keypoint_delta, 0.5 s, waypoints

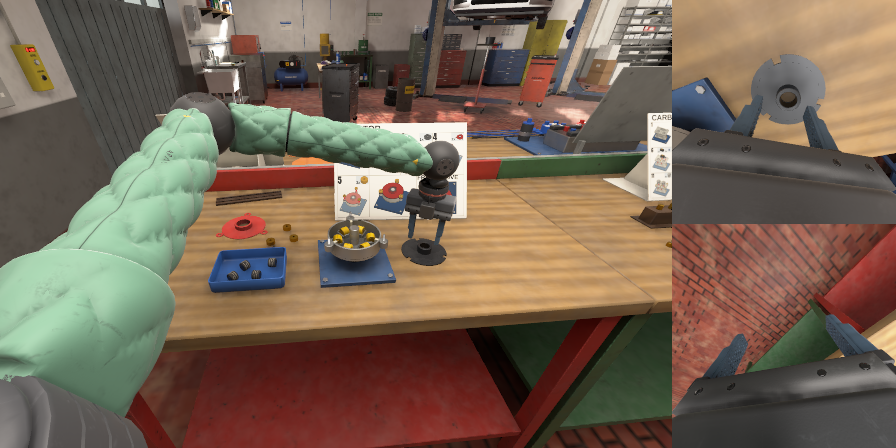R 784 280 140, 0 100 0, -86 0 51, 110. L 230 452 648, -1 100 -1, 89 0 -45, 58. Head 31 32. Camera 503, 0 54 84, 100 1 0

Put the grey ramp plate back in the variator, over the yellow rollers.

R500500499501500500501499500 L505531499508499503497500500 E500500
